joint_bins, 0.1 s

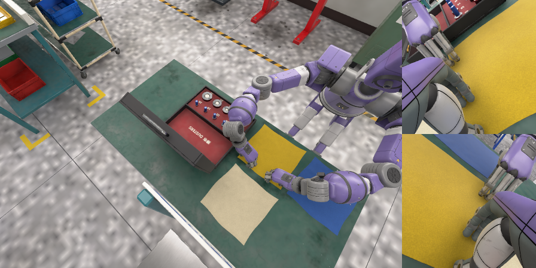R joints 118 40 -73 55 114 -87 -75, 620 -226 15, 0 0 -100, 0 100 0, 37, tips 15 19 125, 21 70 125, 4 72 125, -12 71 122. L joints 118 9 -71 54 100 -74 -50, 621 -60 15, 0 0 -100, 0 100 0, 36, tips 15 -21 125, 21 -72 126, 4 -72 125, -12 -71 122. Torso joints 265. Base. Camera 1004 -181 919, -33 -30 -89, -66 76 -1

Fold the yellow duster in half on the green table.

128 128 128 128 128 128 129 84 128 127 128 128 126 128 128 128 128 128 126 128 128 127 128 127 128 128 128 51 128 128 128 128 129 128 128 129 128 128 130 128 128 128 128 128
